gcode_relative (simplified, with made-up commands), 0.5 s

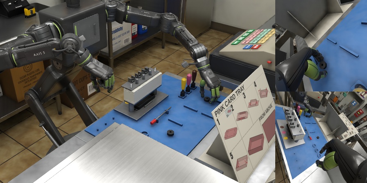R 429 -250 220, 0 0 -100, 82 57 0, 15, tips 15 26 124, 15 68 125, 6 44 74, -10 40 66, -22 39 60. L 653 214 27, 0 -1 -100, -96 26 0, 41, tips 15 -19 125, 24 -75 125, 6 -75 126, -10 -40 66, -21 -39 60. Base. Camera 1179 -1021 908, -51 67 -55, 79 61 0

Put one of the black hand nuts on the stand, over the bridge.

T1 G91 G1 X0.0 Y0.0 Z0.0 A0.0 B0.0 C0.0 S14.5
T2 G91 G1 X0.2 Y-0.6 Z-2.3 A0.0 B0.0 C0.0 S29.9
T2 M100 (thumb) -0.1 -6.3 0.0
T2 M100 (index) 0.0 3.8 -0.3
T2 M100 (middle) 0.0 6.2 0.0
